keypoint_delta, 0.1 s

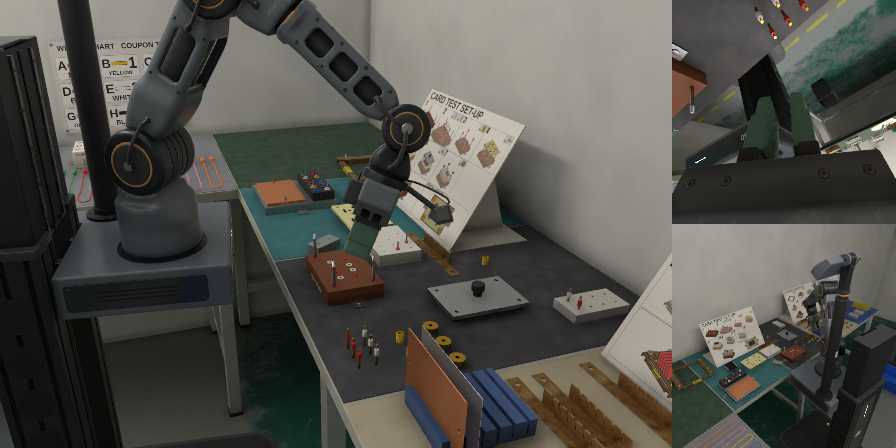R 32 384 795, -36 91 -21, -9 -26 -96, 16. Base. Camera 557, 0 40 92, 100 1 0

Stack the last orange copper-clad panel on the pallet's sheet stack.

R506498472514505510502506512 B500500500
